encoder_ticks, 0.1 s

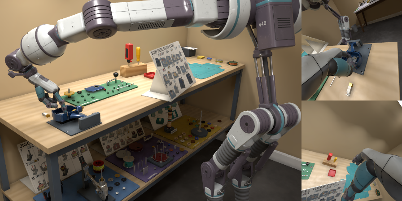R joints 119 21 -63 112 70 -114 81, 597 67 567, 0 0 -100, 100 0 0, 119, tips 21 -14 152, 30 130 154, 6 130 155. L joints 90 85 -105 49 -51 94 25, 345 875 54, 1 3 -100, 35 93 3, 0, tips 45 -96 117, 40 -137 149, 8 -50 80. Torso joints 500. Base. Camera -923 989 584, 83 -42 -37, -44 -90 3
3402,2284,1337,3324,2843,752,2966,119,21,-14,152,30,130,154,6,130,155,3067,3009,855,2611,1470,3117,2336,0,45,-96,117,40,-137,149,8,-50,80,500,0,0,2048

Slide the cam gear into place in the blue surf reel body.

3402,2284,1336,3323,2843,752,2966,119,21,-14,152,30,130,154,6,130,155,3067,3011,855,2613,1469,3116,2336,0,45,-95,117,40,-137,150,8,-50,80,500,0,0,2048
